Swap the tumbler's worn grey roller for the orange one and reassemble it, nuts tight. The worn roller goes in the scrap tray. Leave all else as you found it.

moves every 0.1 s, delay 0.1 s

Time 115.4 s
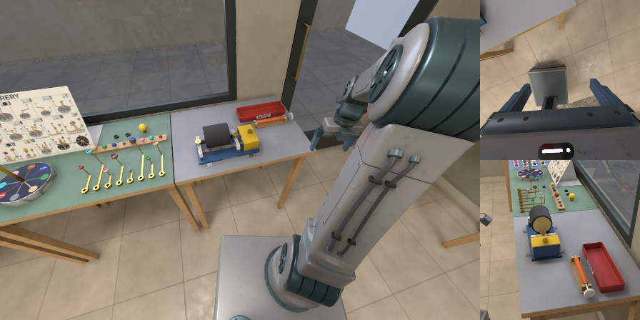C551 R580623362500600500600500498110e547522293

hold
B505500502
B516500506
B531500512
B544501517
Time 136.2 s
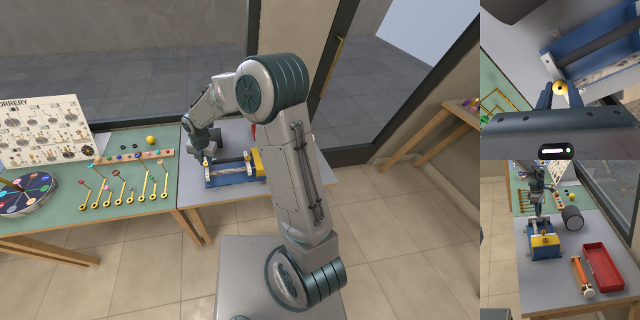C551 R461653367500600500600500500026e514539322

R500500500499441500500
R500501500499441500500
R500501500500441500500
R500501500500441501500
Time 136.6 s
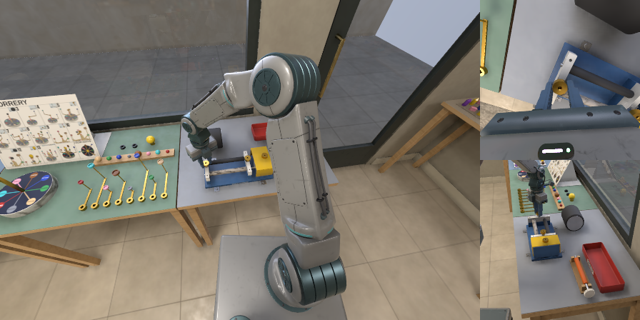C551 R461653367501600500562500578026e520541327

R500501500499441501500
R500501499499441500500e518511516
R500501499499441500500
R500501499499441500500
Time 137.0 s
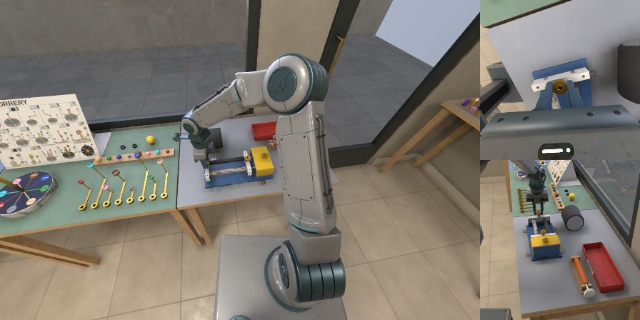C551 R461653367500600500478500598026e527546333

R500501499499440500500
R500501499499440500500
R500501499499441500500
R500501499499441500500e516519516
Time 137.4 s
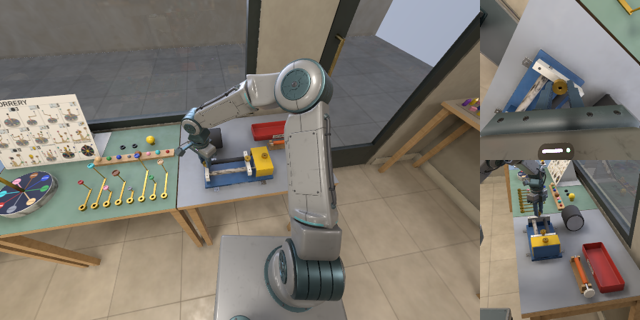C551 R461653367500600501410500544026e533551339

R500501499499445500500
R501501499499466500500
R501501499499488500500
hold
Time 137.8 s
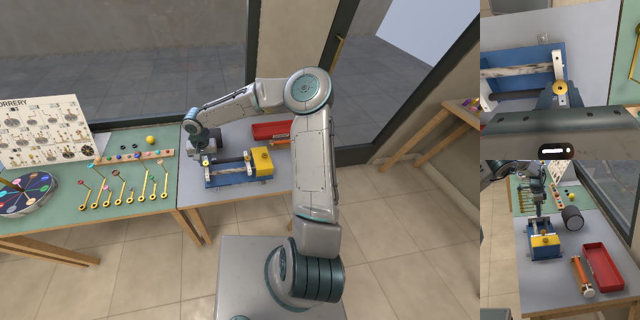C551 R461652367500600501402500482026e538556343

hold
R500501499499525500511
R500501499499550500500
R500501499500560500500e486485487
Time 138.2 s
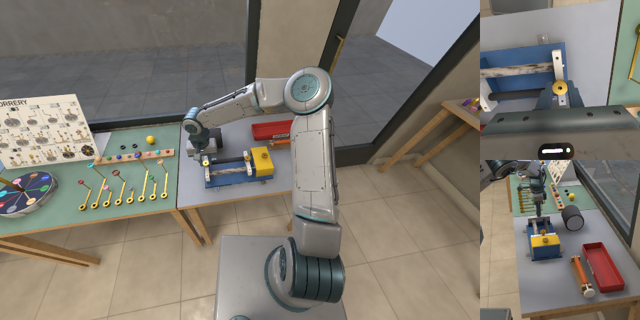C551 R461653367500600500400500506037e535553340

R500500500500560499500
R501499500500559500500
R500499500500559500500
R500500499500559500500
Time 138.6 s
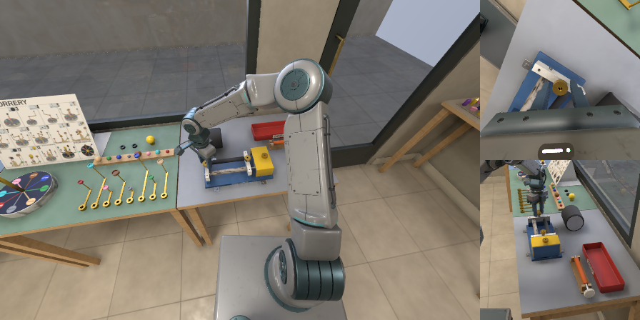C551 R462653367500600500442500582037e528547334

R500500500500559499500
R500499500500559499500e485491488
R500499500500559500500
R501500500500560500500
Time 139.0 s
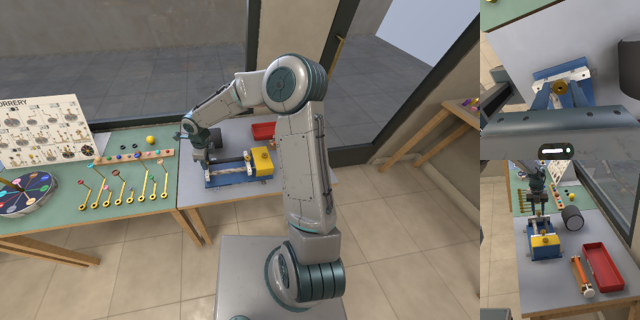C551 R461653367500600500528500596037e522542329

R500500500501559499500
R499500500501559499500
R500500500500559500500
R501500500500559500500
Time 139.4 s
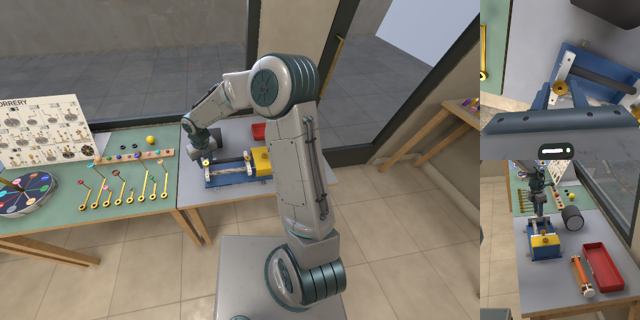C551 R461653367501600500593499538037e514539323

R500500500500559500500
R499499500501559500500e488497490
R500500500500559500500
R501500500500559500500
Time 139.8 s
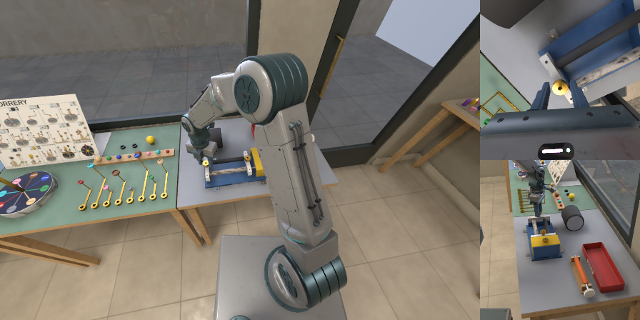C551 R461653367500600500587500452037e508538318

R500500500500559500500
R500499499500559499500
R500500500500559499500
R500500500501559500500
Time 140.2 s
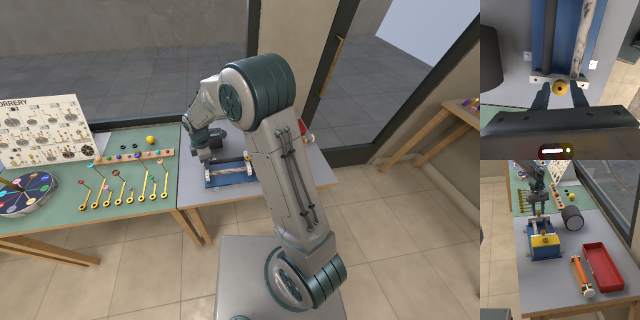C551 R461653367500600499517499401037e502538313

R500500500501555500500
R500499500500534500500
R500500500500512500500
hold
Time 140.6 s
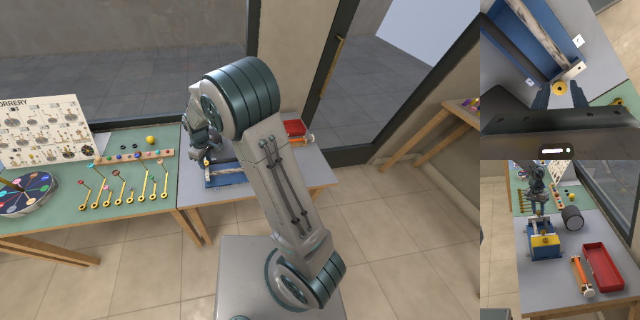C551 R461653367500600500455500411037e498538310

hold
R500500500500475500463
R501500500500450500500
R501500499500441500500e517499512
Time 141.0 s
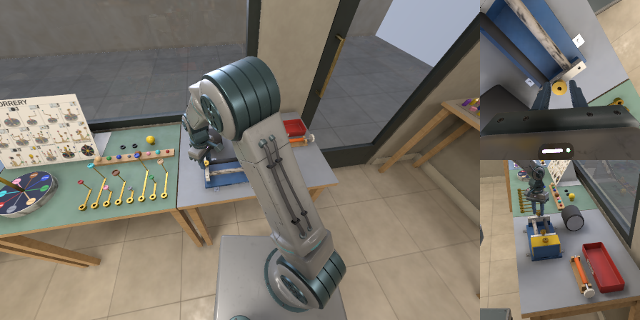C551 R461653367500600500478500402028e500537312

R501500499500441500500
R501500499499440500500
R501500499499440500500
R501500499499441500500
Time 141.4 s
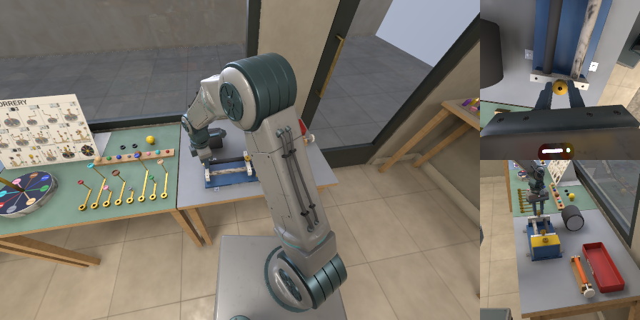C551 R461653367500600500563500422027e507538317

R501500499499441500500
R501500499499441500500
R501500499499441500500
R501500499499441500500e517505514
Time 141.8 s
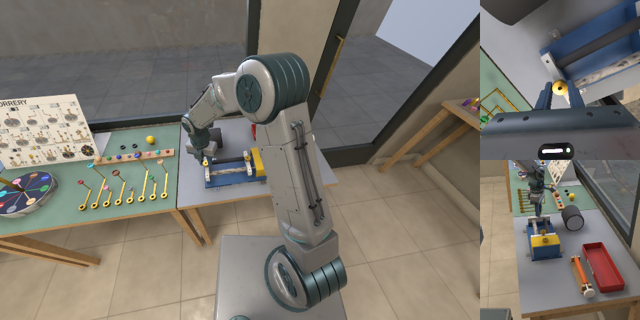C551 R461653367500600500600500500027e513539321

R501500499500440500500
R501500499500440500500
R500500499499441500500
R500500499499441500500
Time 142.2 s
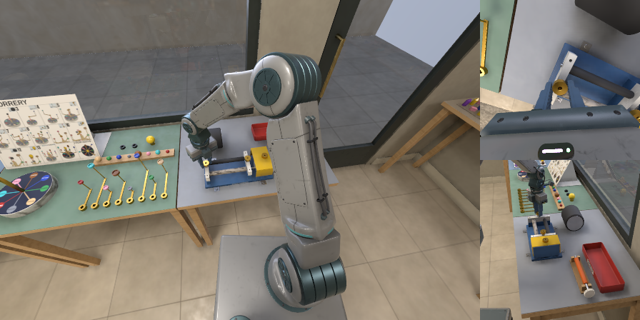C551 R461653367500600501562500578027e520541327

R500500499499441500500
R500500499499441500500e518511516
R500500499499441500500
R501500499499441500500
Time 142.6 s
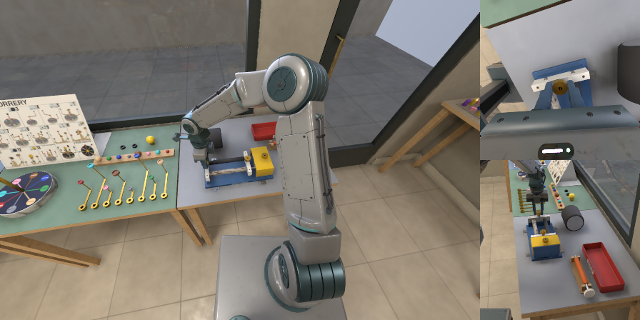C551 R461653367500600501478500598027e527546333

R501500499499441500500
R501500499499440500500
R501500499499440500500e517518516
R500500499499441500500
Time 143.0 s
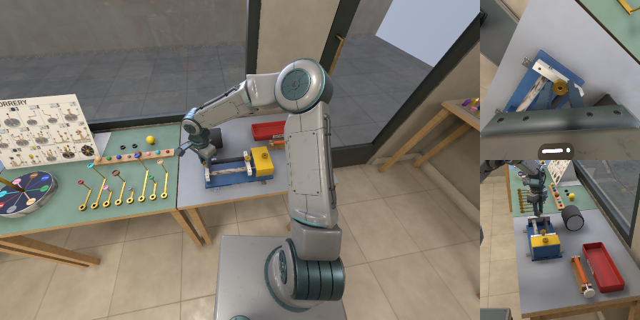C551 R462653367500600501410500543027e534552339

R500500499499445500500
R501500499499466500500
R501500499499488500500
hold
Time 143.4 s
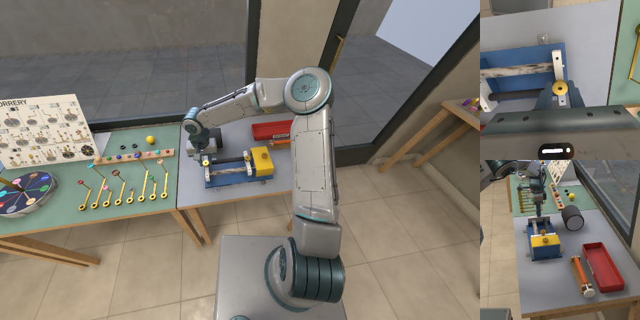C551 R462652367500600500402500482027e538556343

hold
R501500499500525500510
R501500499500550500500
R500499499500560499500e486485488
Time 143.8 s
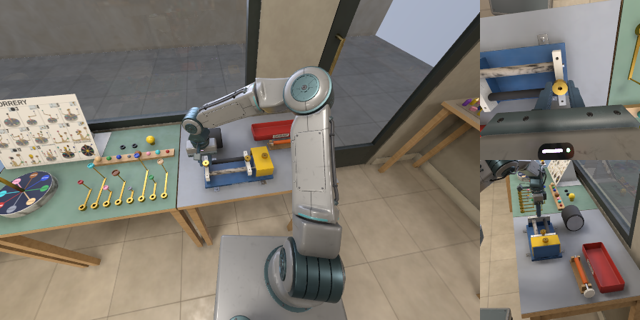C551 R462653367500600501400500505037e535553340

R500499500500560499500
R500500501500560500500
R500500500500559500500
R500500500500559500500
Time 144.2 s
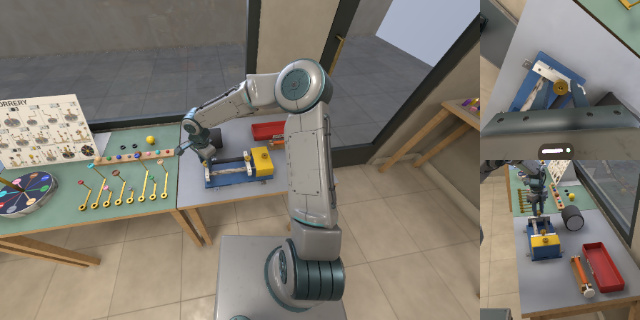C551 R461653367500600500443500582037e528547334

R500500500501559500500
R500499499501559500500
R500499499500559500500e486492488
R500500500500559500500
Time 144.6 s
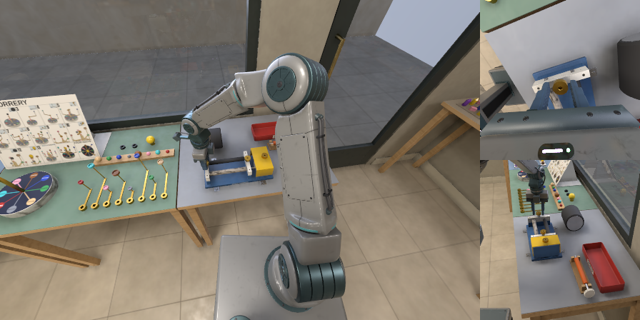C551 R462653367500600501528499596037e522542328

R500500501500559500500
R500500500500559500500
R500499500500559500500
R500500500500559499500
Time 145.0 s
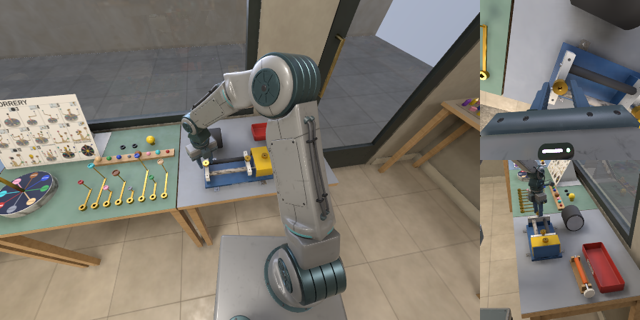C551 R462653367500600500592500538037e515539323

R500500500500559500500
R500500500500559500500
R501500500500559500500e488498490
R500500500500559500500
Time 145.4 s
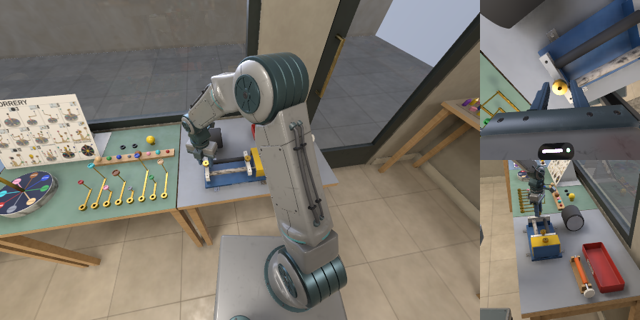C551 R461653367500600500588500452037e508538318

R500499500500559499500
R500499500501559499500
R500500499501559500500
R501500499501559500500
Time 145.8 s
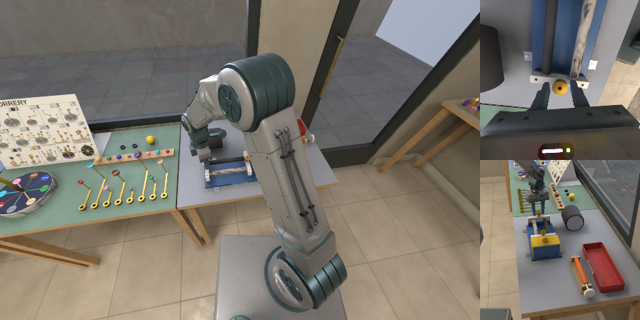C551 R461652367500600500517500401037e502537312

R500500500500555500500e489500492
R500500500500535500500
hold
R500500500
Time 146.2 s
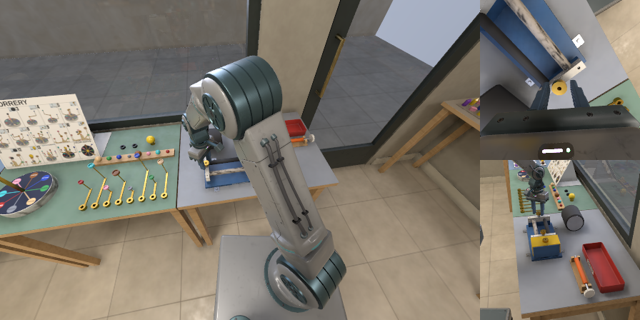C551 R462653367500600500454500411037e498537310

hold
R500500500500496500463
R500500500500475500500
R500500500500453500500
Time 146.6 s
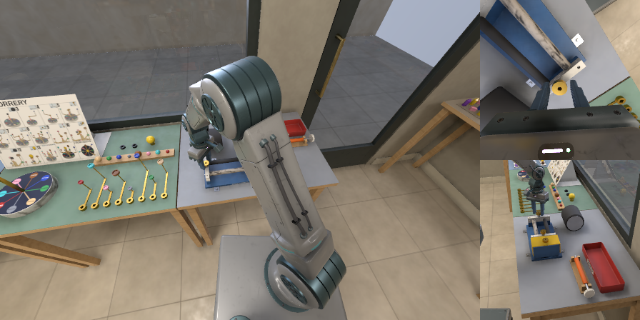C551 R461653367500600500461500408028e499537311

R500500499500443500500
R500500499499441500500
R500500499499440500500
R500500499500440500500
